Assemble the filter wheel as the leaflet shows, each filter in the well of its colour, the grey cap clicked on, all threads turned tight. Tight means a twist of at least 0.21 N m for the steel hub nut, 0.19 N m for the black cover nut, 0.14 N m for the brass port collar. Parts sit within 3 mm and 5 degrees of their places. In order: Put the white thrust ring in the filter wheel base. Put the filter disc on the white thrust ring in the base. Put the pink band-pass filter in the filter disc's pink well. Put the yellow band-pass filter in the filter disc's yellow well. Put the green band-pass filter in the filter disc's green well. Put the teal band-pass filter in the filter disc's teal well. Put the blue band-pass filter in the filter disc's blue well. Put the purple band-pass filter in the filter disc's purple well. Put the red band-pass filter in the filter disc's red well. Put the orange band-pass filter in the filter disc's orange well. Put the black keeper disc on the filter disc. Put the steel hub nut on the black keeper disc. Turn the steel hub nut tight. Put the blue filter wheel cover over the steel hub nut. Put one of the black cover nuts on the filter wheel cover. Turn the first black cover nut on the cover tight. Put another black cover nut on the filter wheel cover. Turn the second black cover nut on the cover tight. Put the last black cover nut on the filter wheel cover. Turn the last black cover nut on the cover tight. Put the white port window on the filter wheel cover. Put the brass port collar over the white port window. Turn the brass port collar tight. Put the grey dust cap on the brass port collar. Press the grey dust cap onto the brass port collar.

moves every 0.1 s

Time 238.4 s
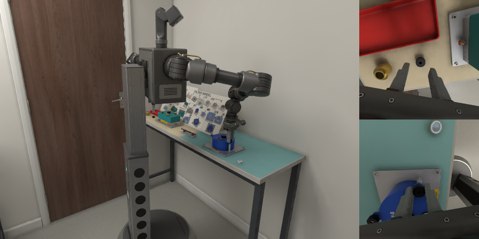C518 R578643578500600500425500434024e595548526 L444649759500600501519501402040e412536730

R499501501500562500500e501497500
R499501501500563500500
R499501501500562500500e500502499
R500501501500562500500e500499502
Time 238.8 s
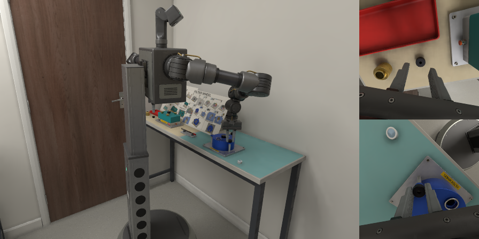C518 R578643578500600500401500511024e595548526 L444649759500600501519501402040e412536730

R500501501500562500500e501496501
R500501501500562500500
R500501501500559500500
R500501501500539500500
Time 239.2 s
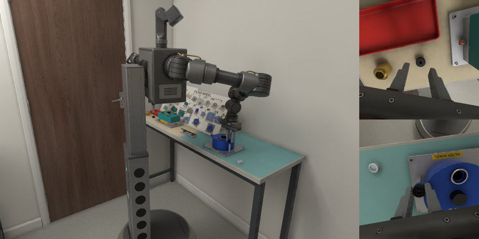C518 R578643578500600500439500580024e595549526 L444649759500600501519501402040e412536730

R500501501500518500500
hold
hold
hold
